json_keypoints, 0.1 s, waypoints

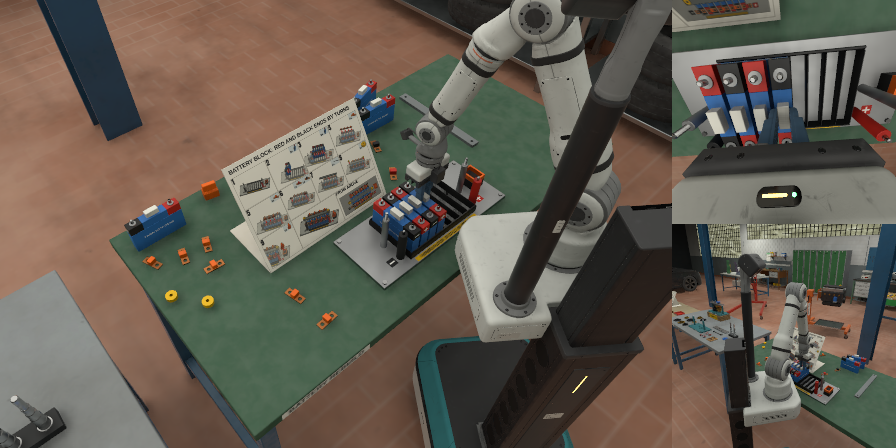R 289 271 118, 0 0 -100, 59 -81 0, 16. Base. Camera -640 568 1117, 65 -5 -76, -8 -100 -1
{"arm": {"points": [288.6, 271.0, 238.5, 278.3, 285.6, 118.4, 299.4, 256.6, 118.5]}, "base": [0.0, 0.0, 0.000]}

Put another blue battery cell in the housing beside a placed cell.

{"arm": {"points": [289.2, 269.9, 237.3, 275.7, 287.9, 117.4, 301.5, 252.5, 117.1]}, "base": [0.1, 0.0, 0.000]}
